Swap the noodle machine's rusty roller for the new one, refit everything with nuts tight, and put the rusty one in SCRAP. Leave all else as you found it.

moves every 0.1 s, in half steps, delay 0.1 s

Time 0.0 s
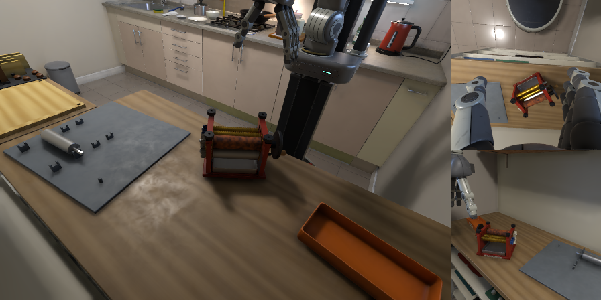C540 R532542424500600500583500444152t500408676i530590678m500590678r470590678e594441494

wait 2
B500500499
B500500492
B500500480
B500500467
R497500501 B500500457
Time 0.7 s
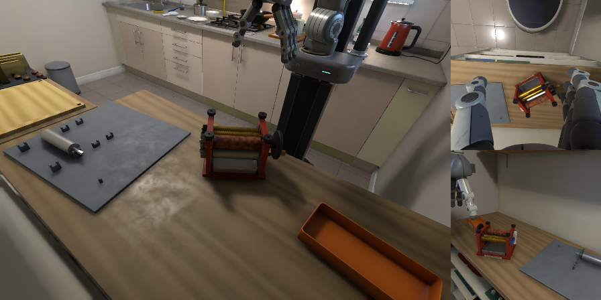C540 R530541426500600500581500441152t500408676i530590678m500590678r470590678e594441494

B500500447
R499500502 B500500439
B500500433
R499500502 B500500429
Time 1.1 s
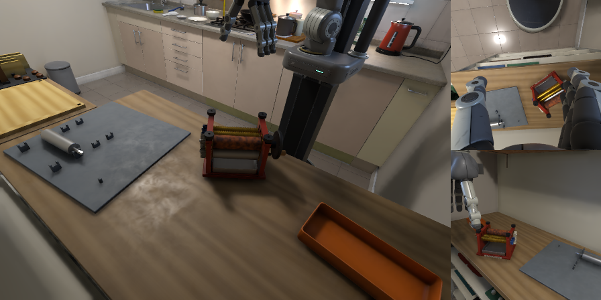C540 R516542441500600500571500429152t500408676i530590678m500590678r470590678e590441498

B500500426
B500500425
B500500427
B500500431
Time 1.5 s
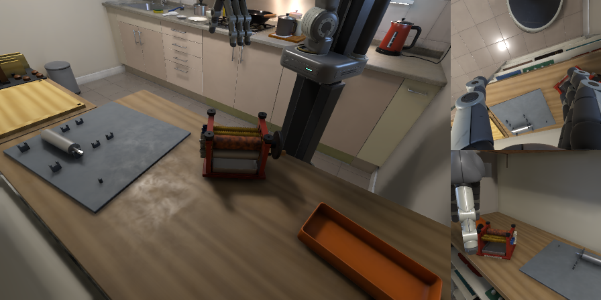C540 R501542465500600500553500415152t500408676i530590678m500590678r470590678e587441504

B500500436
B500500444
B500500453
B500500463
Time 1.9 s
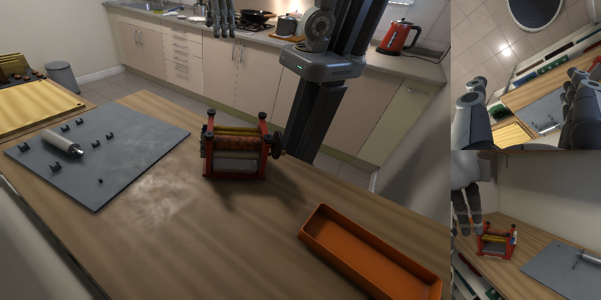C540 R493542489500600500535500406152t500408676i530590678m500590678r470590678e585441510

R501500498 B500500475
B500500487
R502500496 B503500499
B513500510
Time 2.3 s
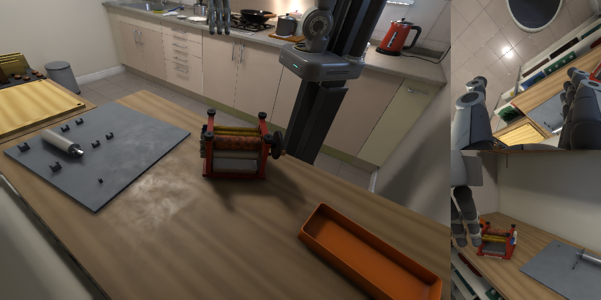C540 R492542499500600500527500404152t500408676i530590678m500590678r470590678e584441513

B526500521
B538501530
R495502497 B548502538
B555502542
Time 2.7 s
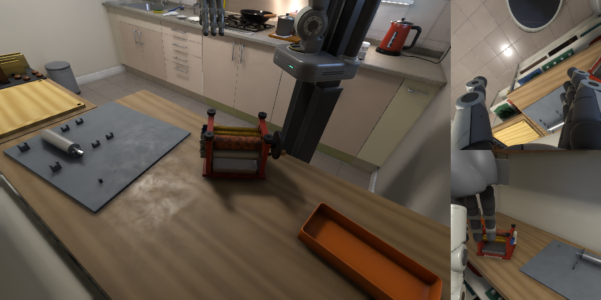C540 R483542489500600500532500405152t500408676i530590678m500590678r470590678e575441508

R499500497 B559502543
B560502545
B557502544
B550502539
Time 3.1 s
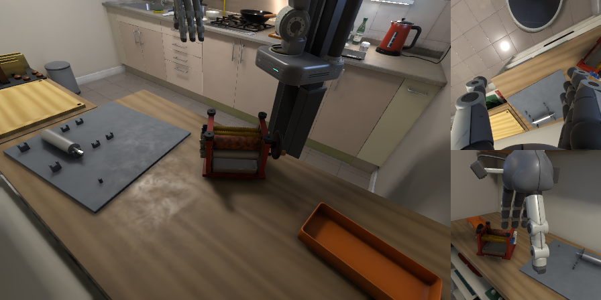C540 R463542463500600500545500410152t500408676i530590678m500590678r470590678e552441494

B542502531
B531501522
B518501512
R502498505
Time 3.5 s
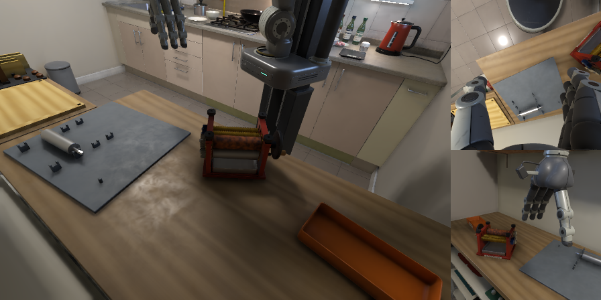C540 R451542441500600500553500416152t500408676i530590678m500590678r470590678e536441481

hold
hold
hold
hold
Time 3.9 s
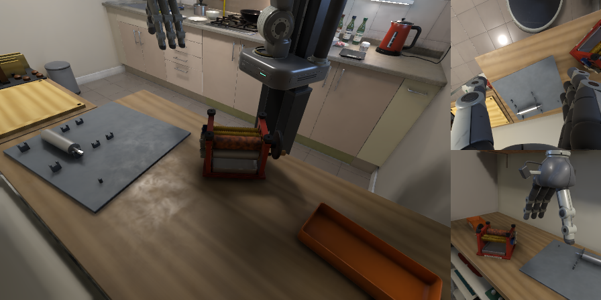C540 R451541440500600500554500416152t500408676i530590678m500590678r470590678e535441481

hold
B500500500
Ri500504498r500504498
Ri500515493r500515493
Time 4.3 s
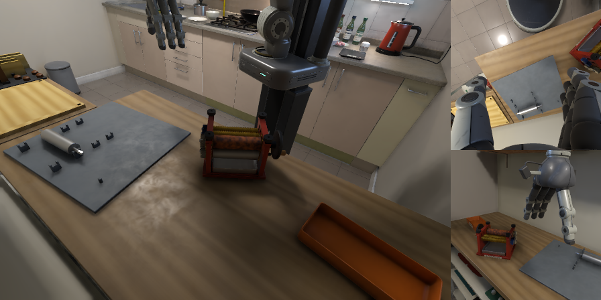C540 R451541440500600500554500416152t500408676i530590678m500590678r470590678e535441480

Ri500524487r500524487
Ri500528483r500528483
Ri500521485r500521485
hold
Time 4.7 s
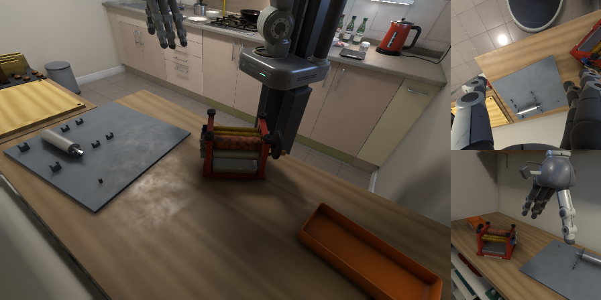C540 R451542440500600500554500416152t500407676i530613667m500590678r470613667e535441480

hold
Ri500502498
Rt500503500m500498500
R510502492500502500500t500511500m500489500
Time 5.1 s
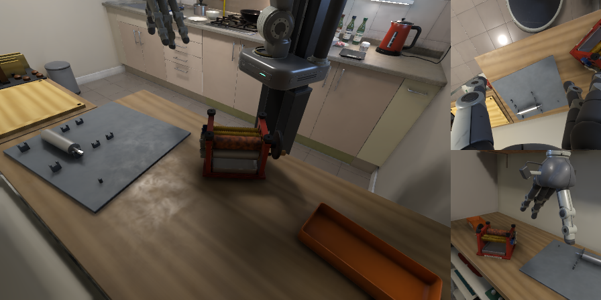C540 R451542440500600500554500416152t500407676i530624657m500590678r470624658e535441480

R524504480502504501500t500512500m500488500
R545506465502508501500t500511499m500489499
R560510451503510499500t500508499m500490499
R571512442504512500500t500507500m500489500
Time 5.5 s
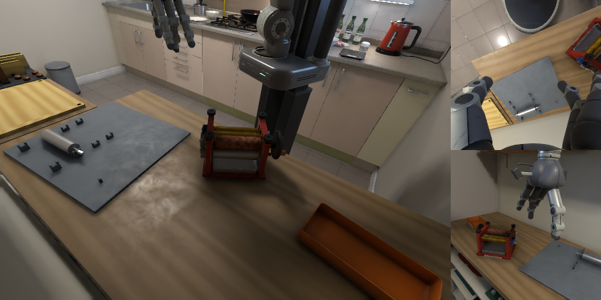C540 R458543434500600501550501413132t500421676i530625657m500576678r470624657e538440480

R578514437504514500500t500506500m500488500
R581514434503514499500t500507500m500495500
R580514436503514499500t500507500m500495500
R580514436502516501500t500508500m500497500
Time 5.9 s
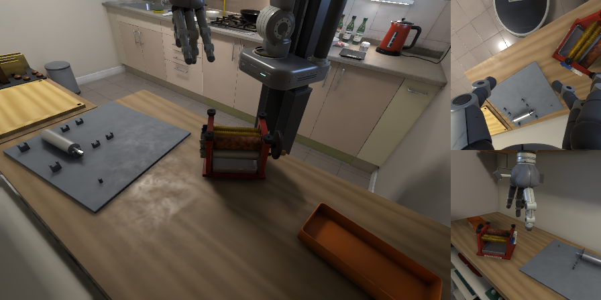C540 R476546420500600505540504409113t500428676i530625657m500565678r470624657e543440479

R581514434502516501500t500498500m500496500
R581512434503514499500t500507501i500496504m500481500r500496503
R578514435503514499500t500503499i500501500m500499500r500501499
R578514435503514499500t500505499
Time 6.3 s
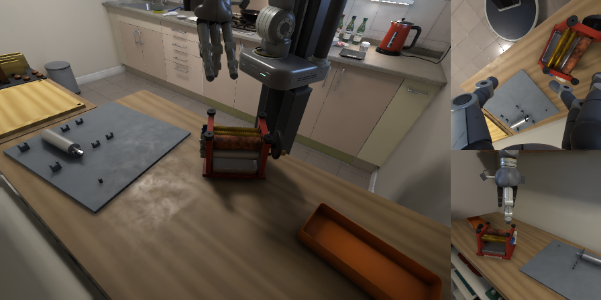C540 R494549406500600507529507405098t500432677i530624658m500554678r470622659e544440477

R580514436502514501500t500503499i500501499
R580514436502514501500t500501500r500501499
R580514436503514499500i500501499m500502500
R579514433503514499500
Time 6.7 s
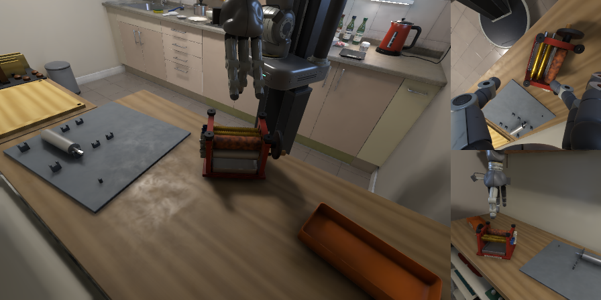C540 R512552391500599510518510402102t500436676i530623659m500561678r470625657e539441471

R581514434502514501500
R582514436504514502500
R579516437504514502500
R571526440502514501500
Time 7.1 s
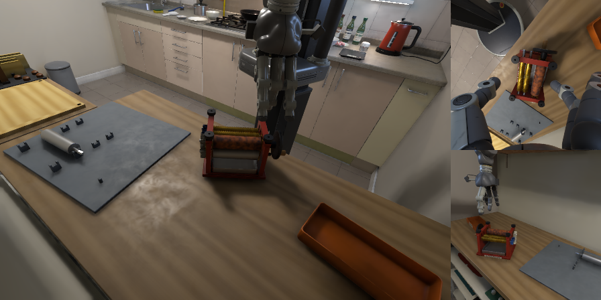C540 R530555377500599514507514401102t500436676i530623659m500562678r470625657e532445459

R561534449500512500500
R542538466500506500500e483524455
R520536485500502500500
R504522495498502499500
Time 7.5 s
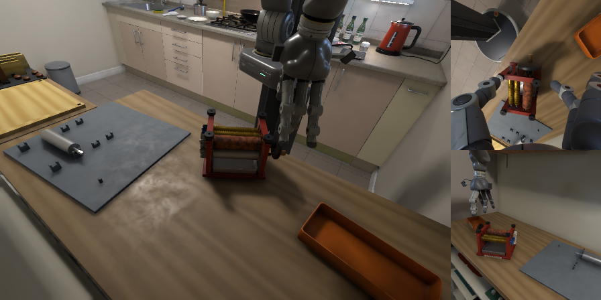C540 R542563367500599516499516401102t500436676i530623659m500562678r470625657e529451445

hold
hold
hold
hold
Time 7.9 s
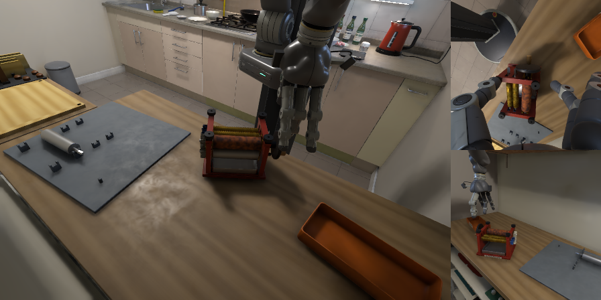C540 R542565367500599515499515401102t500436676i530623659m500562678r470625657e528452444

R500500500
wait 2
R499518502t500502500m500499500
R499538502t500509500i500499500m500488500r500497503
R501554503t500503500i500502498m500497500r500500501
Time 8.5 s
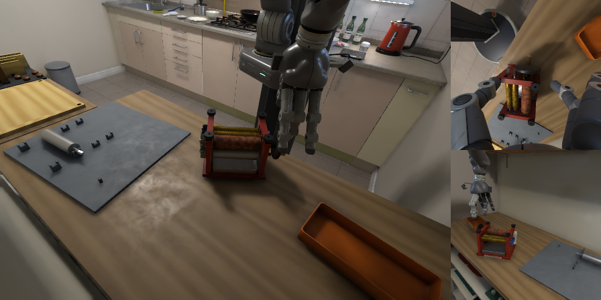C540 R542568367500599515499515401101t500437676i530623659m500561678r470625657e527452443

R503562503t500510500i500501499m500486500r500497502
R502564505499498502500t500498500i500505496m500504500r500501499
R502560505r500502498
R503546503r500503497
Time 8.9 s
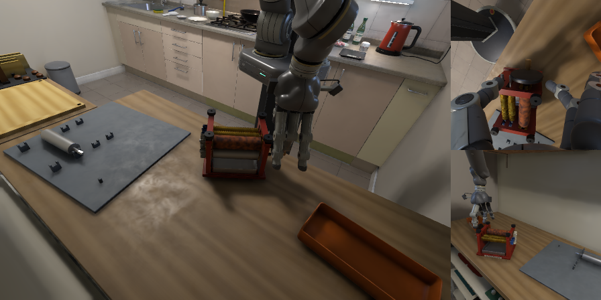C540 R543581368499599515499515401088t500442676i530623659m500554678r470621661e525456437

R500532504r500504496
R499526506r500504496
R500522504
R499512502
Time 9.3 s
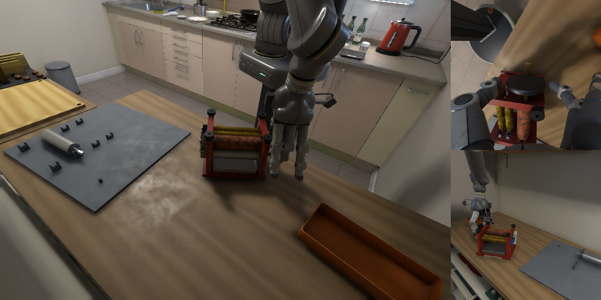C540 R543589369499599515499515401096t500439676i530625657m500559678r470621660e524459434

R500504500
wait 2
Rt500504500m500496500r500503497
Rt500512500m500488500
hold
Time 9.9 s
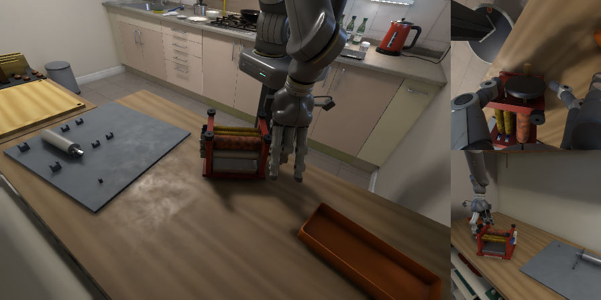C540 R543590369499599515499515401093t500440676i530625657m500557678r470621660e524460433

Rm500488500
Rt500498500m500499500
Rt500509499i500497502m500482498r500502498
Rt500522496i500494505m500465492r500499501
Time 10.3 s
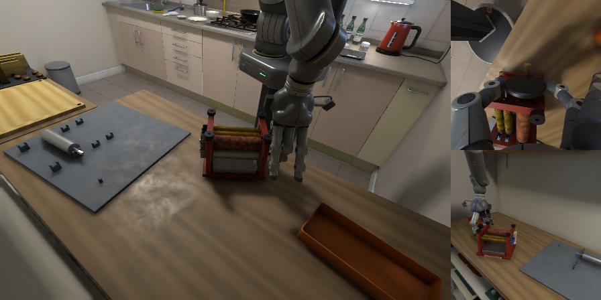C540 R543590369499599515499515401080t500446676i530625657m500550678r470620661e524460433

Rt500532494i500493506m500453486r500495504
Ri500492506r500493505
Rt500533493i500492506m500452485r500493505
Ri500492506r500492505
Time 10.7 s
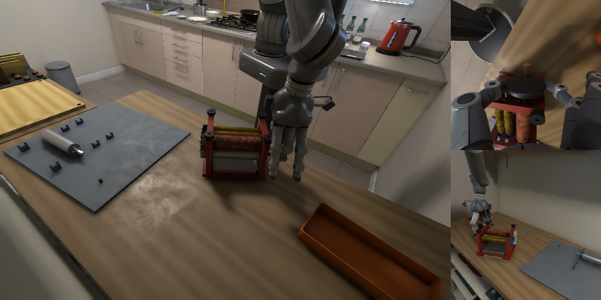C540 R543590369499599515500515401076t500448676i530616664m500548678r470614666e524460433

Ri500492505r500492505
Ri500492505r500492505
Ri500492505r500492505
R504498500i500492505
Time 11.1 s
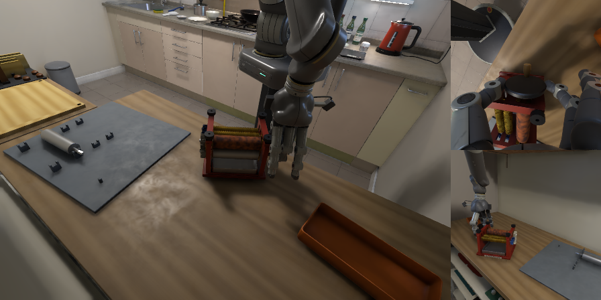C540 R543590369499599515499515401076t500449676i530607670m500548678r470605672e524460433

R511498501i500492505r500496502
R515498500
R517500501
R517500501i500499500r500498501
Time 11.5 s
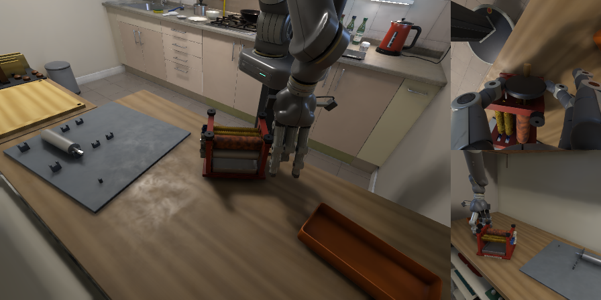C540 R544590369499599515499515401076t500449676i530598675m500548678r470599675e524460433

R517498501
R517498501
R515500500i500498500
hold
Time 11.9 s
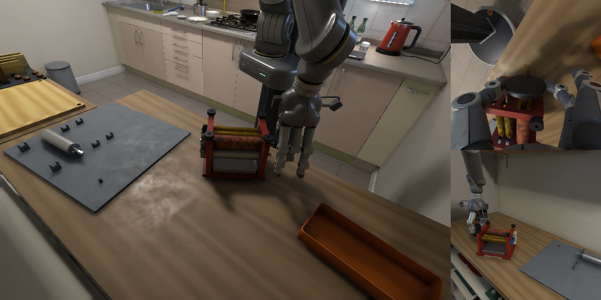C540 R548590369499599515499515401076t500449676i530598675m500548678r470598675e525460432

hold
R500498500
hold
hold
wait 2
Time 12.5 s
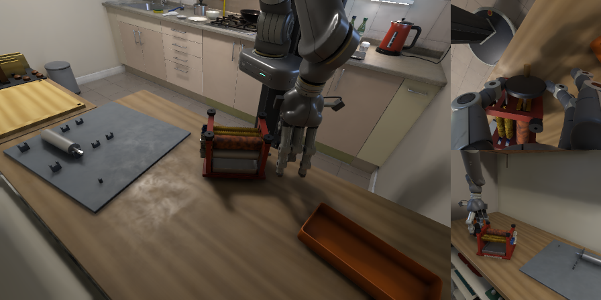C540 R549590369499599515499515401076t500449676i530595676m500548678r470598675e526460432

R505488494499492497500
R516480485495478496500
R532482469490454493500
R549486450484432491500
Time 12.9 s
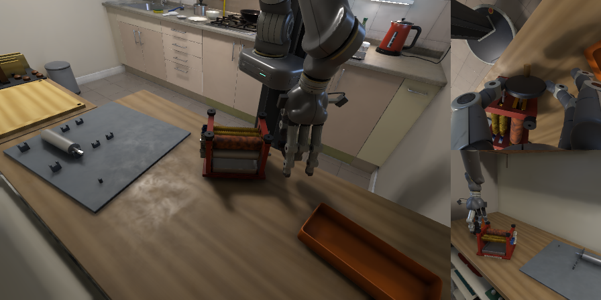C540 R551587366500599512513512402076t500449676i530595676m500548678r470598675e526459432

R561494435482416492500
R566504433479408493500e489528466
R565522435478410496500e490536460
R555542442478420499500
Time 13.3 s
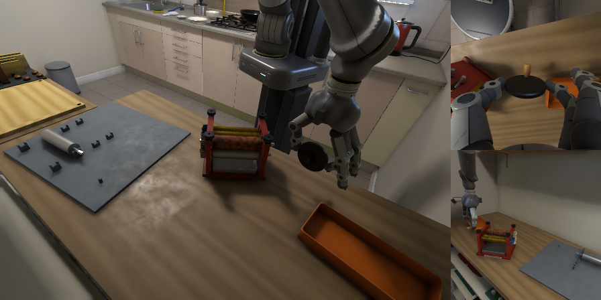C540 R565587352502600499571497430076t500449676i530595676m500548678r470598675e525463427

R541558459485444500500
R524564476491468500500
R509556491495486502500
R503540499497496501500
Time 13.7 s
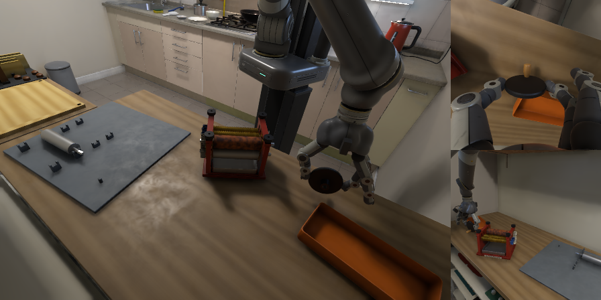C540 R573600344504600491592493462076t500449676i530595676m500548678r470598675e524473417

R499526502498500499500
R497520501
R499510502
hold
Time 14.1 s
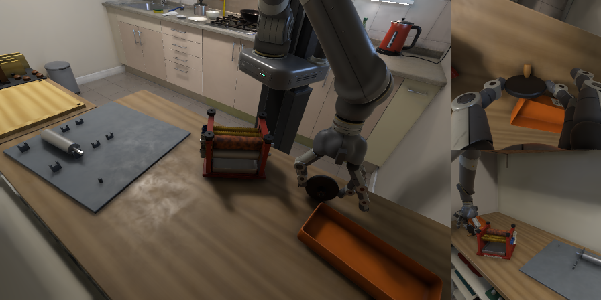C540 R573606343504599490592492462076t500449676i530595676m500548678r470598675e525476414

hold
R500502500
Rt500525496i500499501m500463491
Rt500508500i500499500m500487499
Rt500499500i500500499m500501500
Rt500498500i500501500m500502500
Rt500497500i500501500m500503500
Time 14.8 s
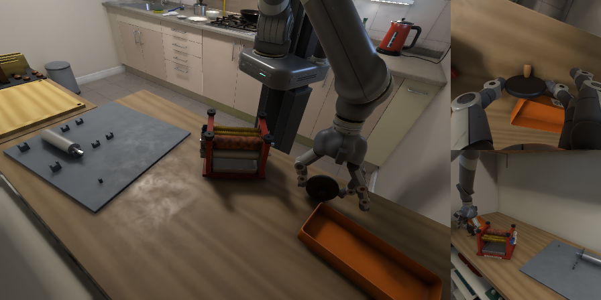C540 R573606343504599490592492462078t500448676i530594676m500549678r470598675e525476414

Rt500496500m500503500
Rt500490500i500514493m500509500r500513492
Rt500492500i500520489m500508500r500516490
R499498502t500495500i500519488m500505500r500516490
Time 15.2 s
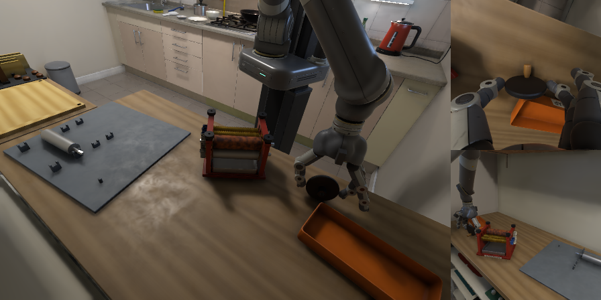C540 R573606343504599490592492462087t500444676i530598675m500554678r470600674e525476414

R499484502i500514490r500515489
R498464504i500511491r500512491
R497448505t500501500
R497438507i500504496r500504496
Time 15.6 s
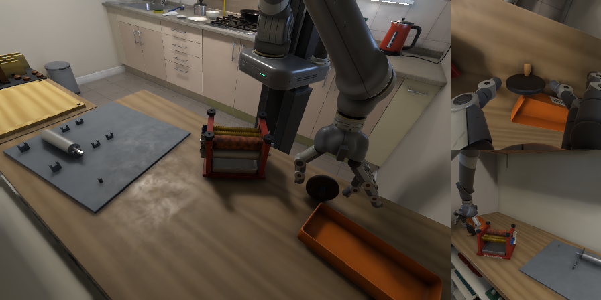C540 R573602344504599490592492462097t500438676i530620661m500559678r470620661e525474416

R495430506500504500500i500502498
R494428508501512498500r500501499
R488426517504542495500
R477426527507574494500e510454555
